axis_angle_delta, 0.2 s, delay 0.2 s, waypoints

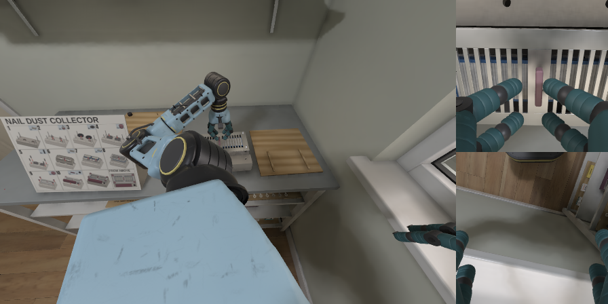R 410 -22 275, 0 0 -100, 0 100 0, 112, tips 19 -66 131, 19 66 131, -19 66 131, -19 -66 131. L 195 560 124, 2 0 -100, -98 21 -2, 18, tips 19 17 131, 19 -17 130, -19 -16 130, -19 18 130. Base. Head 72 49. Camera 75 76 577, 20 63 -75, 95 -30 0

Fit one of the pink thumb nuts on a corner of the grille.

right position: 0.1 0.0 0.0
left position: 8.7 2.6 3.5; rotation: -0.06 0.72 -0.69 1.0; gripper: 2.0; thumb: 0.0 0.1 0.1; index: 0.0 -0.2 0.2; middle: 0.0 -0.3 0.1; ring: 0.0 0.1 0.1
base: 0.0 0.0 0.0
